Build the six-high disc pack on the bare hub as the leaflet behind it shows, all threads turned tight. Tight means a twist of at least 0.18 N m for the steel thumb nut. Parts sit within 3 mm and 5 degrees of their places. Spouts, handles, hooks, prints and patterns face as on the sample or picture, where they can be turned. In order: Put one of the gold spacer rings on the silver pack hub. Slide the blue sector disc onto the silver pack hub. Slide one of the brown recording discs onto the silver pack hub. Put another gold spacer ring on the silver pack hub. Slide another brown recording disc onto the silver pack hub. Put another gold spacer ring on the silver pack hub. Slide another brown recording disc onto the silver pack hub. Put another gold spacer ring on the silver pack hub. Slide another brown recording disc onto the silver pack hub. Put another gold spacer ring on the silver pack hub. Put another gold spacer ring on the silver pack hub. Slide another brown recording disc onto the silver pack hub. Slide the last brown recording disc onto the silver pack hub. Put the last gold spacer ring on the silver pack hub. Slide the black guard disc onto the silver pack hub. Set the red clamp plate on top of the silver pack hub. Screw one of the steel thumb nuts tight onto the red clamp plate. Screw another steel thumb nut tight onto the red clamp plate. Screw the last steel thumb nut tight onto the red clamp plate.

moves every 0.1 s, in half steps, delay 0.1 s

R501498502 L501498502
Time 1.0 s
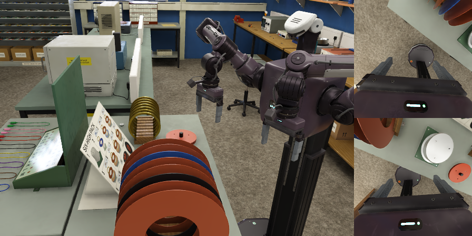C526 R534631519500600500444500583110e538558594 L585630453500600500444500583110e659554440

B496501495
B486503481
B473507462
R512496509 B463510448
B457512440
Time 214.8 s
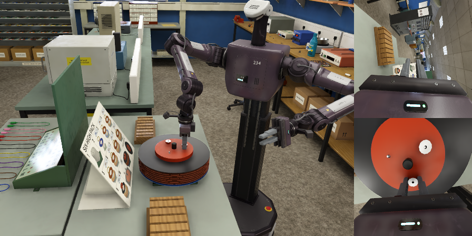C526 R512682543500600500515500599025e500579610 L579637482415507448481404519015e707614547

R500498503498608501500
R500498503498608501500
R500498503500608500500
R500498503498608501500
R500498503498608501500
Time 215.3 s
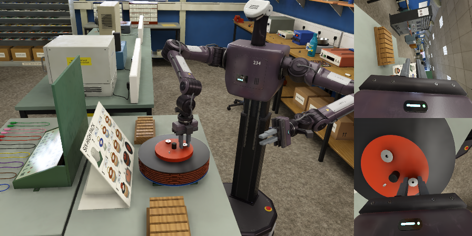C526 R512682543500600500593500538025e496586611 L579637482415507448481404519015e707614547

R500498503498608501500e502504496
R500498503498608501500
R500498503500608500500e505498494
R498498504501608502500
R498498504501608502500e505498494
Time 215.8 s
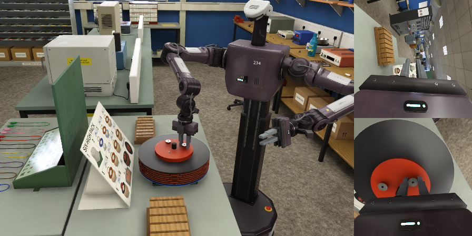C526 R512682543500600500580500440025e495589612 L579637482415507448481404519015e707614547

R498498504501608502500
R498498504501608502500e505496494
R498498504501608502500
R498498504501608502500e505498494
R498498504500608500500e507500490
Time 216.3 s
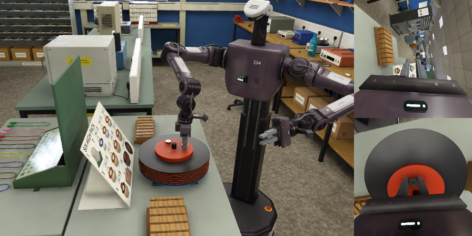C526 R512682543500600500490500401025e495589612 L579637482415507448481404519015e707614547

R498500504502608499500e505498494
R498500504502608499500
R498500504502608499500e505498494
R498500504502608499500
R498500504502608499500e505498494
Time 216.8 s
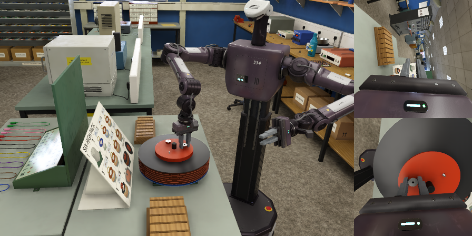C526 R512682543500600500409500458025e495589612 L579637482415507448481404519015e707614547

R498500504502608499500
R498500504502608499500e502504496
R498500504500608500500e504500495
R498500504500600500500
R498500504499562498500
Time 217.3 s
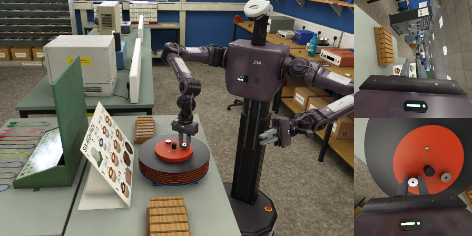C526 R512682543500600500417500556025e495589612 L579637482415507448481404519015e706614547

hold
hold
R500500503499500498500
hold
R500498503499498498510
R500498503499492498507
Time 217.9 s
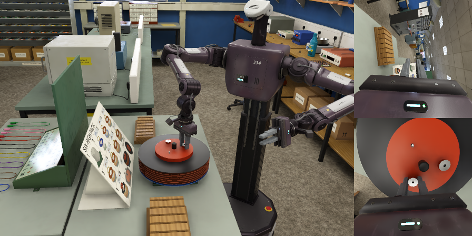C526 R512682543500600500436500577025e495591612 L579637482415507448481404519015e706614547

R500496503499482498500
R498496504499448498500
R498496504499414498500e510478493
R501496504499400498500
R502498503500398500500
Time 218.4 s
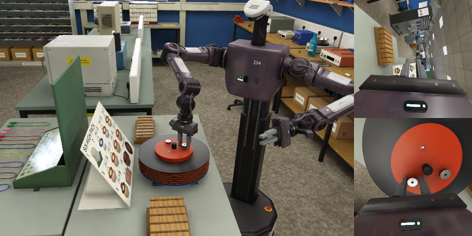C526 R511682543500600500412500548032e495588612 L579637482415507448481404519015e707614547

R501500502500396500500e514480489
R500500503500396500500
R500498503500398500500
R500498503500398500500e516476491
R500498503500398500500e510488493
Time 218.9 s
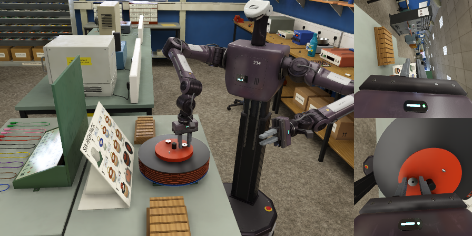C526 R512682543500600500417500445032e499581611 L579637482415507448481404519015e707614547

R500498503500398500500
R500500503500396500500e502502496
R500498503500396500500e499508498
R498498504500398500500
R500500503500398500500e500504497
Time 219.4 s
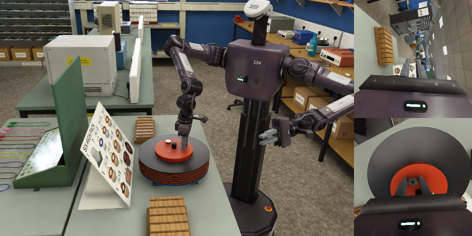C526 R512682543500600500490500400032e499580610 L579637482415507448481404519015e707614547

R501498504499398498500
R498500504499398498500e500504497
R500498503500396500500e504502495
R500498503500396500500e504504495
R500498503500398500500e502504496
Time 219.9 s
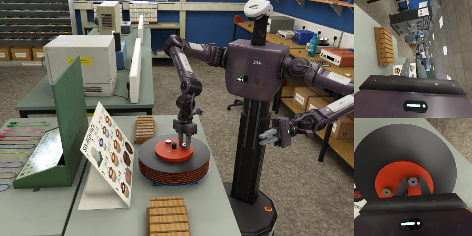C526 R512682543500600500577500436032e499580610 L579637482415507448481404519015e707613547

R500498503500398500500e502502496
R500498503500396500500e500504497
R500500503500398500500
R500500503499398498500e504502495
R501498504499396498500e497508500
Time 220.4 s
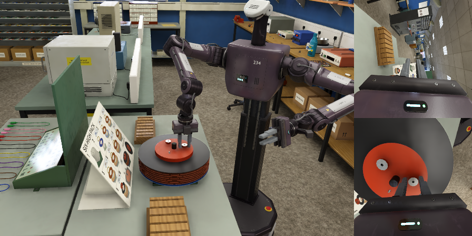C526 R512682543500600500596500529032e500580610 L579637482415507448481404519015e707614547

R499500506500398500500
R500500503500398500500e504502495
R501498502500396500500
R500498503500396500500
R500498503499398498500
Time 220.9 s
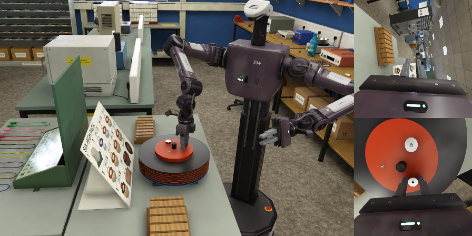C526 R512682543500600500529500596032e500579610 L579637482415507448481404519015e707614547

R501498504500406500500
R500498503500440500500
hold
hold
hold
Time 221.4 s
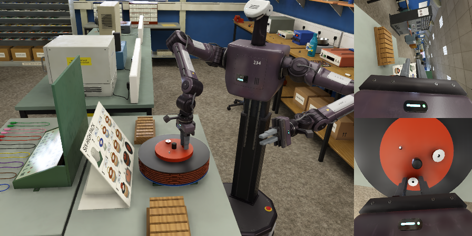C526 R512682543500600500464500593032e503575609 L579637482415507448481404519015e707614547

R498500504500504500468
R498500504500510500500
R500498503498520501500
R500498503498536501500
R501498504500566500500
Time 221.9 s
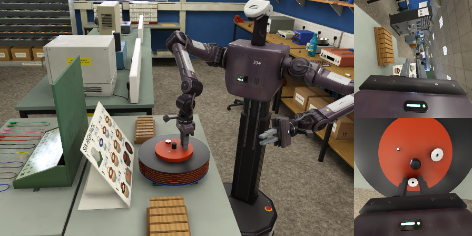C526 R512682543500600500476500597025e502576610 L579637482415507448481404519015e707614547

R501498504500594500500
R500500503499606498500
R500500503499608498500
R501500502500608500500
R501500502500608500500
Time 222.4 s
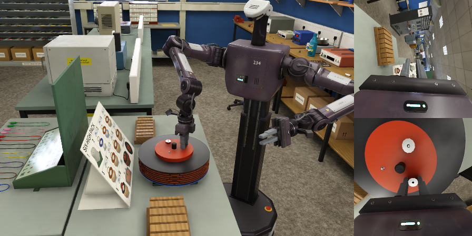C526 R512682543500600500553500585025e498582611 L579637482415507448481404519015e707614547

R500500500500608500500
R498500501500608500500
R498500501500608500500e496522498
R498500501498608501500e502504496
R498500501498608501500
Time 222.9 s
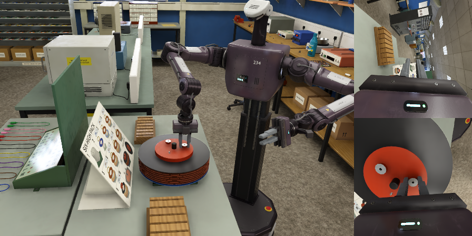C526 R512682544500600500600500498025e496589612 L579637482415507448481404519015e707614547

R497500500500608500500e504502495
R497500500500608500500e505498494
R496500501498608501500e504498495
R496500501501608502500e504502495
R496500501501608502500e505500494
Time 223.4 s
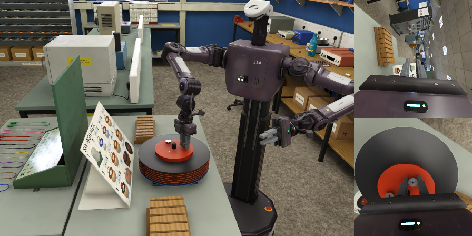C526 R512682543500600500549500413025e495589612 L579637482415507448481404519015e706614547

R497500502501608502500e504502495
R495500504501608502500e504500495
R495500504501608502500e504500495
R495500504501608502500e505498494
R495500504501608502500e504502495
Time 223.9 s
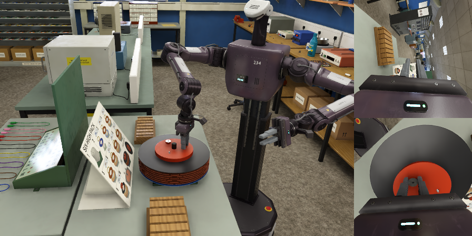C526 R512682543500600500451500413025e495589612 L579637482415507448481404519015e706614547

R496500505502608499500e504500495
R496500505502610499500e504500495
R496500505502608499500e504502495
R498500507502608499500e504502495
R498500507502608499500e504502495
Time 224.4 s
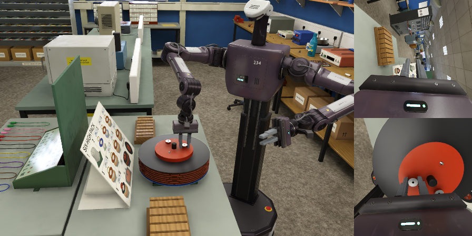C526 R512682543500600500400500498025e495589612 L579637482415507448481404518015e707614547

R499500506502608499500
R499500506502600499500e499518496
R499500506500562500500
R499500506500522500500
hold
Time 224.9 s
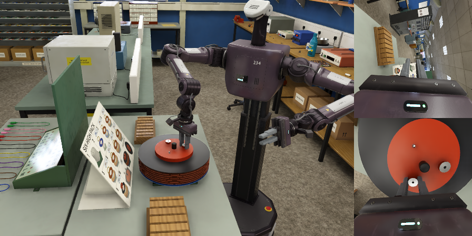C526 R512682543500600500435500576025e495591612 L579637482415507448481404519015e707614547

hold
R499498506500492500510
R499498506500480500507
R501496504500448500500
R501496504500414500500e510480493
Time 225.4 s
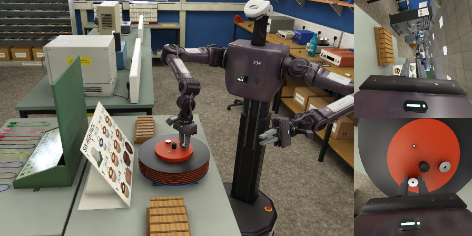C526 R512682543500600500432500573025e495591612 L579637482415507448481404518015e707614547

R499496506500398500500
R499496506500394500500
R499498506500394500500e513476490
R499498506500394500500
R500496503500396500500
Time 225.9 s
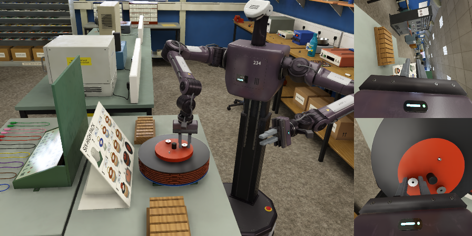C526 R512682543500600500400500492032e497585612 L579637482415507448481404519015e707613547

R500498503500398500500e517476490
R500498503500396500500e513486490
R500498503500396500500
R500500503500398500500e504502495
R500498503500398500500e502504496
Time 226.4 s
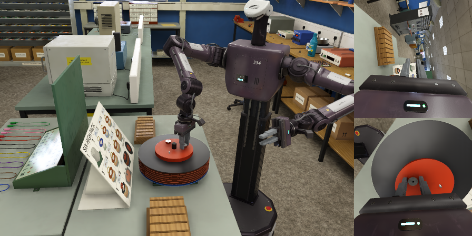C526 R512682543500600500453500412032e499580611 L579637482415507448481404518015e707614547

R500498503500398500500e502504496
R500498503500396500500e502504496
R500500503500396500500
R500500503500398500500e502502496
R500498503500398500500
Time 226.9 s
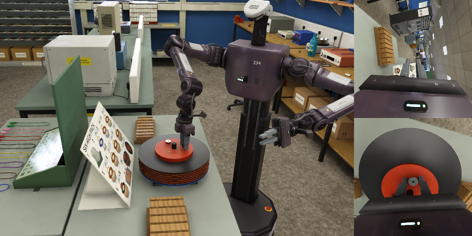C526 R512682543500600500547500412032e500580610 L579637482415507448481404519015e707614547

R498498504499398498500e499506498
R500498503499396498500
R498500504500398500500e500506497
R500498503500398500500e499510496
R501500504500396500500
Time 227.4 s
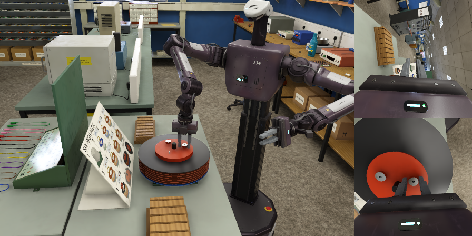C526 R512682543500600500600500500032e499580611 L579637482415507448481404519015e707614547

R500498503500396500500e502502496
R500498503500398500500e500506497
R500500503499398498500e500506497
R500498503499396498500
R500498503500396500500e504500495
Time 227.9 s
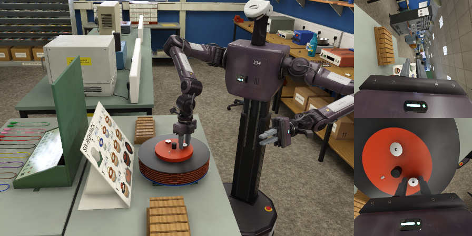C526 R512682543500600500563500577032e499580611 L579637482415507448481404518015e707614547

R500498503500398500500
R501500504500398500500
R500498503500404500500
R500498503500440500500
hold
